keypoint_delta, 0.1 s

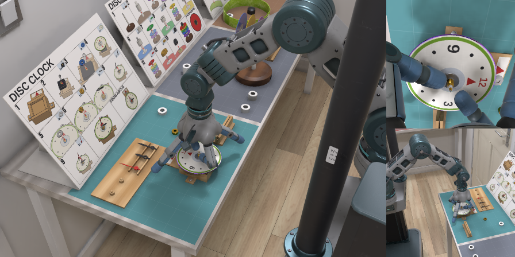R 11 884 844, 0 100 0, -42 0 91, 21, tips 0 -20 128, 124 0 138, 0 20 127, -124 0 138. Base. Camera 920, 0 68 73, 100 1 0

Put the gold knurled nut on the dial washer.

R495478511497500504502500496t500500500i501500500m500500500r500500499 B500500500
